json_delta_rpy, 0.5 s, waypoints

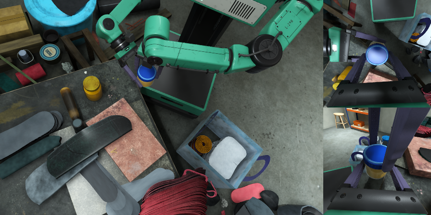R 359 -159 47, 35 84 -41, 92 -39 0, 66. L 357 -164 96, 0 0 -100, -1 100 0, 68. Camera 746 -107 832, -36 5 -93, -33 93 17

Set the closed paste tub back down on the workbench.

{"right": {"position": {"x": -1.0, "y": -0.2, "z": 1.1}, "rotation": {"roll": 0.1, "pitch": 0.1, "yaw": 0.0}, "grip": 0.70}, "left": {"position": {"x": -0.3, "y": 0.5, "z": 14.5}, "rotation": {"roll": -0.1, "pitch": -0.1, "yaw": 0.0}, "grip": 1.00}}
